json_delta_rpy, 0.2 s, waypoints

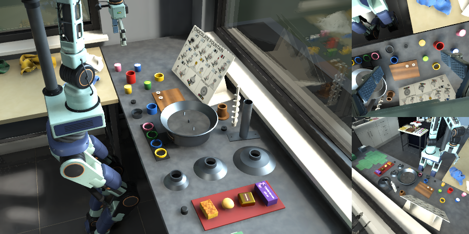R 276 281 1125, 0 0 -100, 0 100 0, 138. Base. Camera -68 -1396 1971, 28 74 -62, 94 -35 0

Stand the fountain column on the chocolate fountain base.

{"arm": {"position": {"x": -0.2, "y": -0.3, "z": 0.2}}, "base": {"forward": 4.2, "left": -27.7, "turn_left": 0.0}}
